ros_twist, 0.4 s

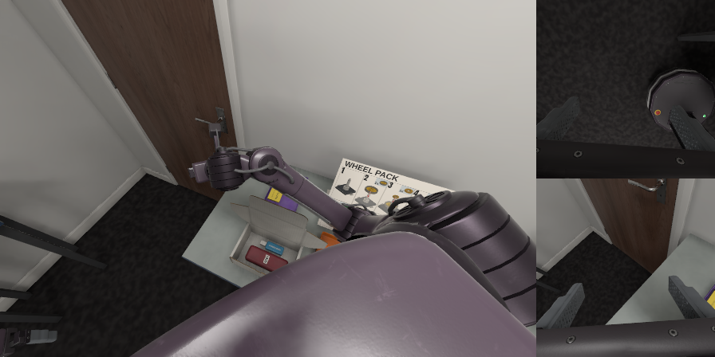R 521 -81 1193, 72 2 -69, -10 -99 -14, 102. L 353 478 1046, 0 0 -100, 0 -100 0, 110. Base. Head -30 54. Camera 119 -34 1646, 51 -30 -81, -50 -87 0

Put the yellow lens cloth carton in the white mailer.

right_twist: {linear: {x: 0.082, y: -0.182, z: -0.114}, angular: {x: -0.23, y: 0.20, z: 0.52}}
right_gripper: {position: 0.102}
left_twist: {linear: {x: 0.000, y: 0.000, z: 0.000}, angular: {x: 0.00, y: 0.00, z: 0.00}}
left_gripper: {position: 0.110}
cmd_vel: {linear: {x: 0.000, y: 0.000}, angular: {z: 0.000}}
head: {pan: 0.00, tilt: 0.00}
